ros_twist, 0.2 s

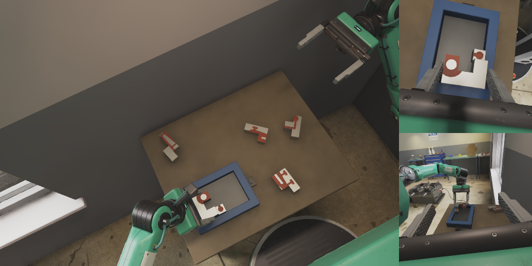R 525 -111 336, -18 98 -7, 98 19 8, 110. L 396 288 73, 0 -56 -83, -100 0 0, 75. Camera 224 278 981, 39 -8 -92, -43 -89 -10

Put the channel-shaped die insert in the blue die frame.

right_twist: {linear: {x: 0.000, y: 0.000, z: 0.000}, angular: {x: 0.00, y: 0.00, z: 0.00}}
right_gripper: {position: 0.110}
left_twist: {linear: {x: 0.000, y: 0.001, z: -0.023}, angular: {x: 0.00, y: 0.00, z: 0.00}}
left_gripper: {position: 0.064}
